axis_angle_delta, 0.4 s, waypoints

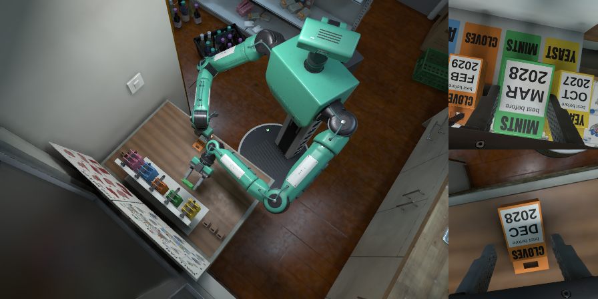R 504 -166 72, 0 0 -100, -32 95 0, 67. L 701 56 173, 87 30 -39, -33 95 0, 55. Base. Camera 745 407 1441, -20 -30 -93, -85 53 1

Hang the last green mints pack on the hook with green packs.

right position: -0.1 0.0 0.0; rotation: -0.61 -0.79 -0.07 0.1
left position: 3.1 0.1 0.5; rotation: 0.35 -0.93 -0.06 7.9; gripper: 5.2
base: 0.0 0.0 0.0
